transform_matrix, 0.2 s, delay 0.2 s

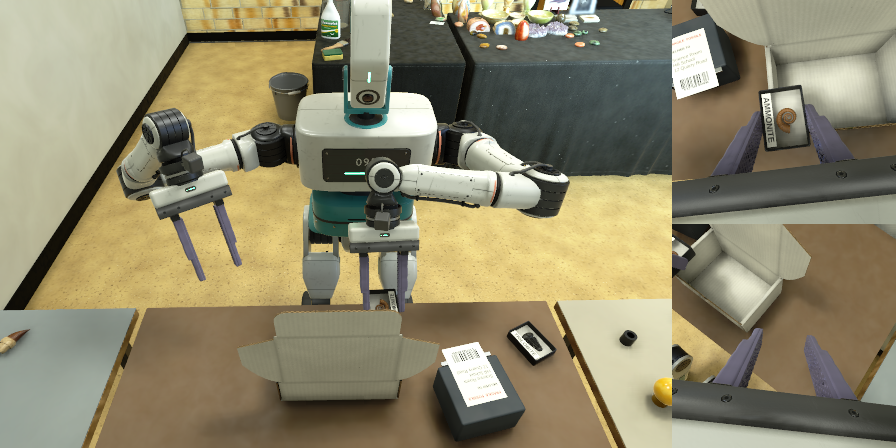R 454 -283 224, 45 27 -85, 52 -86 0, 58. L 465 28 122, 47 3 -88, 6 -100 0, 57. Base. Camera 982 -48 827, -73 -2 -68, -2 100 -1
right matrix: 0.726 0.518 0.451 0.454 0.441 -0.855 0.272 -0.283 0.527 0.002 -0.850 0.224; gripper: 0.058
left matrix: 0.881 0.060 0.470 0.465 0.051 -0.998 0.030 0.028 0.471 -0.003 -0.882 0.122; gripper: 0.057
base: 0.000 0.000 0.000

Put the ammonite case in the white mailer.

right matrix: 0.726 0.519 0.451 0.454 0.441 -0.855 0.274 -0.283 0.528 0.000 -0.849 0.224
left matrix: 0.878 0.035 0.478 0.500 0.033 -0.999 0.012 -0.061 0.478 0.006 -0.878 0.121; gripper: 0.049
